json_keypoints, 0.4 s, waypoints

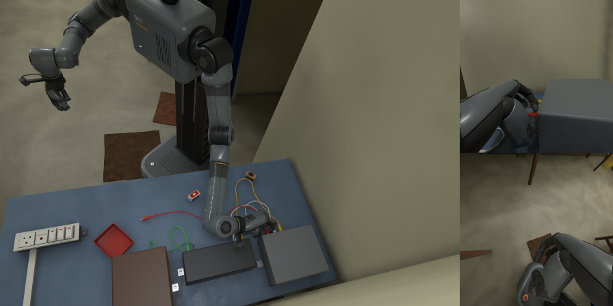R 437 -195 169, 7 56 -82, -6 -82 -57, 6, tips 17 30 108, 25 62 109, 6 44 75, -13 40 67. L 234 702 45, -24 63 -74, 92 -8 -38, 0, tips 12 -36 106, 24 -52 109, 6 -45 64, -14 -43 57. Base. Camera 659 653 1049, -50 -24 -83, -62 77 15
{"right": {"points": [428.7, -261.9, 267.7, 437.8, -183.8, 176.1, 436.1, -205.3, 161.3], "thumb": [17.3, 30.4, 107.5], "index": [25.3, 62.3, 109.0], "middle": [5.6, 43.8, 74.9], "ring": [-13.1, 40.3, 66.6]}, "left": {"points": [263.5, 625.7, 133.3, 243.5, 700.8, 41.3, 225.0, 702.4, 48.9], "thumb": [11.8, -35.6, 106.0], "index": [24.4, -52.5, 108.9], "middle": [5.6, -44.9, 63.5], "ring": [-13.5, -42.7, 56.6]}, "base": [0.0, 0.0, 0.000]}

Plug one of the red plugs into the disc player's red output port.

{"right": {"points": [430.5, -259.5, 267.6, 439.4, -181.7, 175.7, 437.7, -203.1, 161.1], "thumb": [17.5, 30.2, 107.5], "index": [25.3, 62.5, 109.1], "middle": [5.6, 43.3, 75.1], "ring": [-13.3, 40.4, 66.2]}, "left": {"points": [274.6, 640.0, 138.9, 248.8, 706.6, 41.9, 230.8, 708.9, 50.3], "thumb": [19.9, -54.6, 96.0], "index": [22.4, -31.5, 93.9], "middle": [5.6, -44.9, 63.6], "ring": [-13.3, -41.9, 56.3]}, "base": [0.1, 0.0, -0.001]}
